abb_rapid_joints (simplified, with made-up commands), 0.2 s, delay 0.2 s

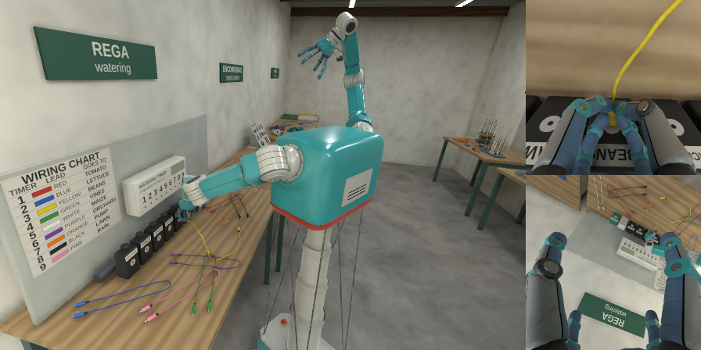R joints 132 64 -42 90 114 -115 -26, 286 -184 818, 57 28 -77, -26 95 15, 126, tips 0 -73 123, 72 0 123, 0 72 123, -72 0 123. L joints 51 34 -55 55 54 -71 18, 577 323 68, 16 10 -98, -97 19 -14, 8, tips 0 6 121, 8 0 121, 0 -15 123, -12 0 124. Torso joints 606. Base. Camera -511 839 777, 67 -64 -36, -68 -73 5
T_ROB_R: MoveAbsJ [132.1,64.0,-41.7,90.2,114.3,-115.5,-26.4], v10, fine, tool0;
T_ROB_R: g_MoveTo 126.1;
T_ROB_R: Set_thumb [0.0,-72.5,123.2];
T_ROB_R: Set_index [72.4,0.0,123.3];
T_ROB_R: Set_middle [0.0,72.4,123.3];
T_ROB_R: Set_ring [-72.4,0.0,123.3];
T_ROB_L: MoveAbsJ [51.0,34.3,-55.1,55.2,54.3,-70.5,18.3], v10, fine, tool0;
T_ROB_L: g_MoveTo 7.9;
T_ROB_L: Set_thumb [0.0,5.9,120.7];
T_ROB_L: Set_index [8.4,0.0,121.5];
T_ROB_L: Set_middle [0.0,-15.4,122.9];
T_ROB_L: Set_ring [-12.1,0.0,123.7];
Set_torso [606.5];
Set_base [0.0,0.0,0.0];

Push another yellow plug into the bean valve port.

T_ROB_R: MoveAbsJ [132.0,63.8,-41.9,90.0,114.0,-115.3,-26.6], v10, fine, tool0;
T_ROB_L: MoveAbsJ [52.3,32.7,-54.7,49.7,55.0,-69.0,14.9], v150, fine, tool0;
T_ROB_L: g_MoveTo 0.0;
T_ROB_L: Set_thumb [0.0,-12.1,107.7];
T_ROB_L: Set_index [-20.6,0.0,98.5];
T_ROB_L: Set_middle [0.0,16.6,98.9];
T_ROB_L: Set_ring [21.9,0.0,96.7];
